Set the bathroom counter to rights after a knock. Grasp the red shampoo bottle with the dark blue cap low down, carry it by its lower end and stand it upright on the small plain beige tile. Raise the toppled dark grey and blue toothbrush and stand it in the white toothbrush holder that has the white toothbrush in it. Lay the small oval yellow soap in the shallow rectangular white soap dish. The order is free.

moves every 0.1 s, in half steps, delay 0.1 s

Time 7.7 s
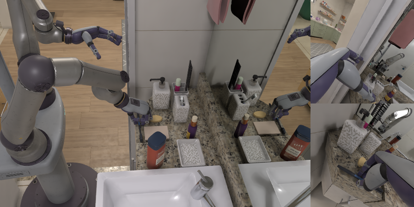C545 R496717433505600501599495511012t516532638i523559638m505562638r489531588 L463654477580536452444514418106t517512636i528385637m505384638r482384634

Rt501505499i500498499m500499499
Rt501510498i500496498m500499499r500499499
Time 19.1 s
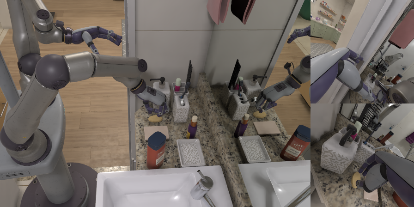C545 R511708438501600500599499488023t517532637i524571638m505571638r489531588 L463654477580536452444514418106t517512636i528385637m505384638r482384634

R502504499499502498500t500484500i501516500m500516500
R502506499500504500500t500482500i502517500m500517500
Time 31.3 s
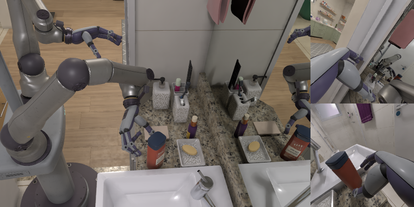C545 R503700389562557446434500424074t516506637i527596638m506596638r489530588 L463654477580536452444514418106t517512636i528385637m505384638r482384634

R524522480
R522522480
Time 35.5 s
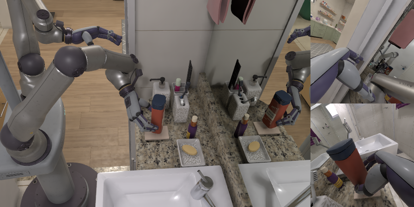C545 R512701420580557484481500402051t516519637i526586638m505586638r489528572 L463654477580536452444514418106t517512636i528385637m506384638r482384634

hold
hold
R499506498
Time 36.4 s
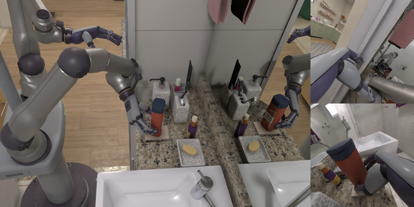C545 R512707420580557484481500402051t516519637i526586638m506586638r489528572 L463654477580536452444514418106t517512636i528385637m506384638r482384634

R500508500
hold
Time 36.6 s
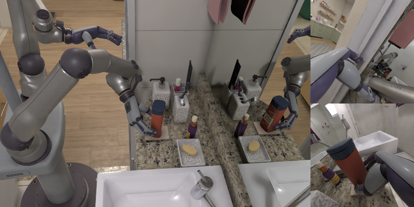C545 R512708420581557484481500402051t517519637i526587638m506586638r489528572 L463654477580536452444514418106t517512636i528385637m506384638r482384634

hold
R500506500t501513498i500493499m500493498
Rt499500500i500499500m500501500
Rt500499500i500501500
Rt500499500i500502500m500502500
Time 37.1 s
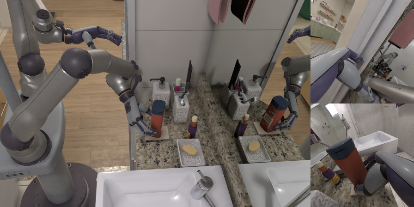C545 R512708420581557484481500402053t517518637i526587638m506587637r489528572 L463654477580536452444514418106t517512636i528385637m506384638r482384634

Rt500499500i500502500m500502500
Rt500498500i500503500m500503500
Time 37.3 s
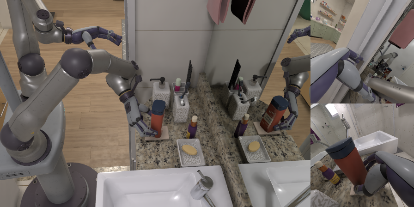C545 R512709420581557485481500402055t517516637i526589638m506588638r489528572 L463654477580536452444514418106t517512636i528385637m505384638r482384634

Rt500490500i501508500m500508500r500501506
Rt500486500i501512500m500513500r500501510
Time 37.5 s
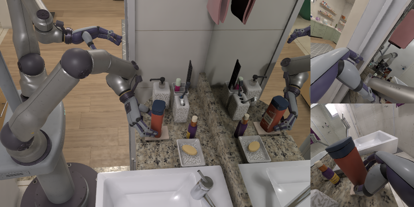C545 R512709420580557485481500402057t517516637i526590638m505589638r489528572 L463654477580536452444514418106t517512636i528385637m506384638r482384634

Rt500487500i501510500r500502510
Rm500506500r500502510
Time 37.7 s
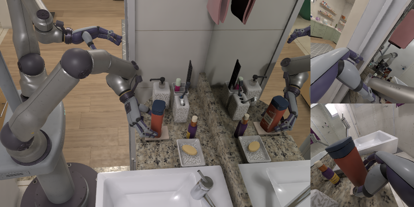C545 R512709420580557485481500402072t517508637i527596638m506596638r489528577 L463654477580536452444514418106t517512636i528385637m506384638r482384634

Rr500502507
Rr500501505
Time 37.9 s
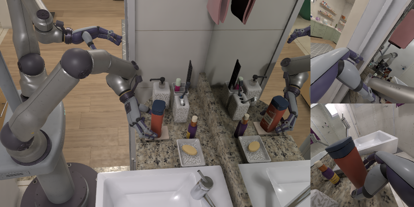C545 R512709420580557485481500402083t517502637i527601638m505602638r489529583 L463654477580536452444514418106t517512636i528385637m505384638r482384634

R498500501500498500500
R494500500500496500500
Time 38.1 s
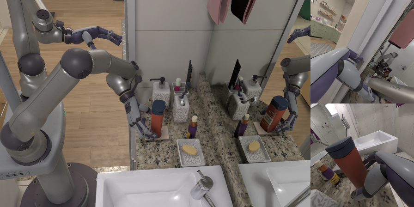C545 R512709420580557485481500402085t517501637i527602638m505602638r489530587 L463654477580536452444514418106t517512636i528385637m506384638r482384634

R487498499500490500500r500500501
R478496498500484500500
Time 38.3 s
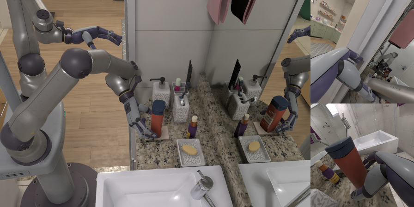C545 R511709420581557486483500402085t517501637i527602638m506602638r489530588 L463654477580536452444514418106t517512636i528385637m505384638r482384634

R471496497500478500500
R464496495500474500500
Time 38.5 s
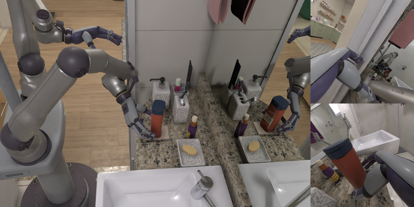C545 R509709420581557491488500401085t517501637i527602638m506602638r489530588 L463654477580536452444514418106t517512636i528385637m505384638r482384634

R458492487500476500500
R452488476500478500500
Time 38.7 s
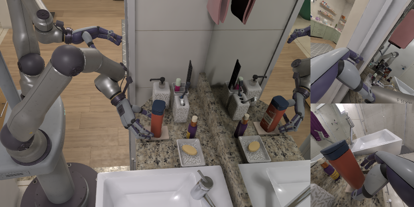C545 R505708420582557499498500400085t517501637i527602638m506602638r489530588 L463654477580536452444514418106t517512636i528385637m506384638r482384634

R451486468500480500500
R452486466500486500500
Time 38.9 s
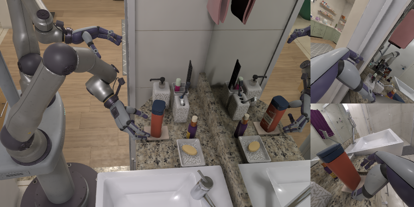C545 R500707418582557506507500400085t517501637i527602638m505602638r489530588 L463654477580536452444514418106t517512636i528385637m506384638r482384634

R461490468500490500500
R473492476
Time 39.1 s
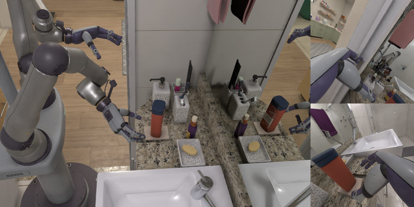C545 R495706414581557511513500401085t517501637i527602638m506602638r489530588 L463654477580536452444514418106t517512636i528385637m506384638r482384634

R486496486500498500500
R494498496
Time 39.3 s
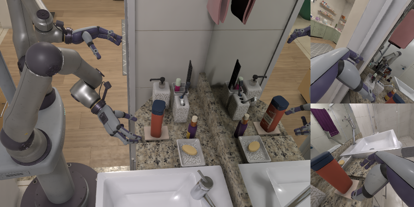C545 R492705411581557513515500401085t517501637i527602638m505602638r489530588 L463654477580536452444514418106t517512636i528385637m505384638r482384634

hold
R500500500
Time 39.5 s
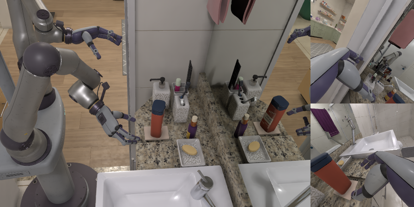C545 R491704411581557513516500401085t517501637i527602638m505602638r489530588 L463654477580536452444514418106t517512636i528385637m505384638r482384634

hold
hold
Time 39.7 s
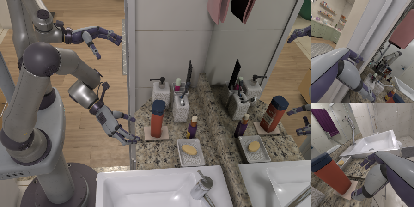C545 R491704411581557513516500401085t517501637i527602638m505602638r489530588 L463654477580536452444514418106t517512636i528385637m506384638r482384634

hold
hold
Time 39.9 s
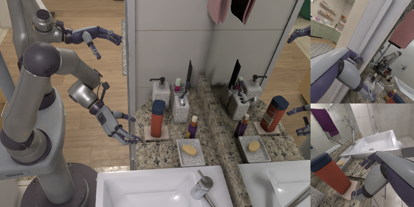C545 R491704411581557513516500401085t517501637i527602638m505602638r489530588 L463654477580536452444514418106t517512636i528385637m506384638r482384634

hold
hold
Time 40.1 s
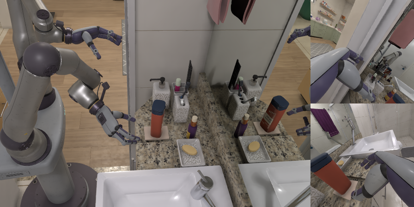C545 R491704411581557513516500401085t517501637i527602638m506602638r489530588 L463654477580536452444514418106t517512636i528385637m506384638r482384634

hold
hold
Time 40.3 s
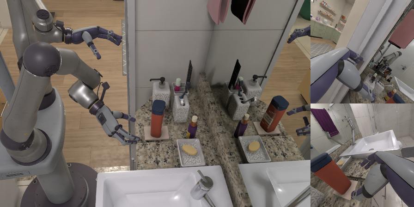C545 R491704411581557513516500401085t517501637i527602638m506602638r489530588 L463654477580536452444514418106t517512636i528385637m505384638r482384634

done
